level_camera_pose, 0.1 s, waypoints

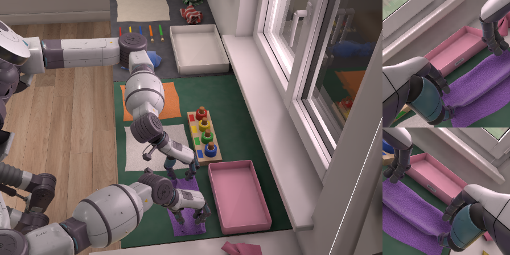R 45 1231 851, 2 100 0, 96 -2 27, 30, tips 22 33 154, 29 83 155, 6 83 154. L 14 1232 1036, 1 100 -1, -100 1 -5, 30, tips 21 -32 153, 30 -83 154, 6 -84 154. Base. Camera 1287, 3 69 72, 100 -4 0
R511808463502600500596498527030t500500500i500500500m500500500 L503808509501600499400501495030t500500500i500500500m500500500 B500500500

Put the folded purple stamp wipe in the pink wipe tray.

R516807464502600501596498526030m500499500 L509807510502600500400502494031i500499500 B501500500
